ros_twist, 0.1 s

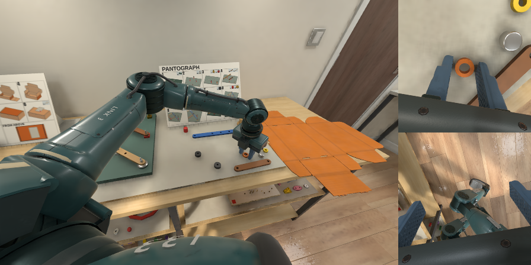R 247 -431 112, 0 0 -100, -84 -55 0, 110. L 519 7 25, 16 -8 -98, -42 -91 0, 31. Base. Camera 108 34 426, 72 31 -63, 40 -92 0

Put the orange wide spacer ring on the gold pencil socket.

right_twist: {linear: {x: 0.000, y: 0.000, z: 0.000}, angular: {x: 0.00, y: 0.00, z: 0.00}}
right_gripper: {position: 0.110}
left_twist: {linear: {x: -0.001, y: -0.001, z: -0.004}, angular: {x: 0.00, y: 0.00, z: 0.04}}
left_gripper: {position: 0.013}
cmd_vel: {linear: {x: 0.000, y: 0.000}, angular: {z: 0.00}}
